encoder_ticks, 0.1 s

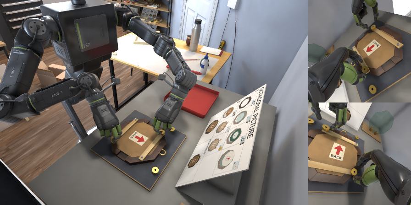R joints 38 46 -48 124 27 -92 63, 456 -203 77, 0 0 -100, 99 -15 0, 33, tips 15 23 124, 24 71 125, 6 71 125, -10 40 66, -21 39 59. L joints 72 6 -70 47 95 -68 -57, 577 -40 77, 0 1 -100, -1 100 1, 33, tips 15 -23 124, 24 -71 125, 6 -71 125, -10 -40 66, -21 -39 60. Torso joints 462. Base. Camera 876 -457 632, -50 59 -64, 75 67 4
2483,2574,1497,3457,2356,1005,2770,33,15,23,124,24,71,125,6,71,125,-10,40,66,-21,39,59,2872,2111,1247,2579,3131,1273,1396,33,15,-23,124,24,-71,125,6,-71,125,-10,-40,66,-21,-39,60,462,0,0,2048

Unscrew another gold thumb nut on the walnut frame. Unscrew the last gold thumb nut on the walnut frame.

2456,2572,1484,3440,2326,1038,2775,33,15,23,124,24,71,125,6,71,125,-10,40,66,-21,40,59,2851,2100,1248,2553,3125,1287,1370,34,15,-23,124,24,-71,125,6,-71,125,-10,-40,66,-21,-39,60,462,0,0,2048
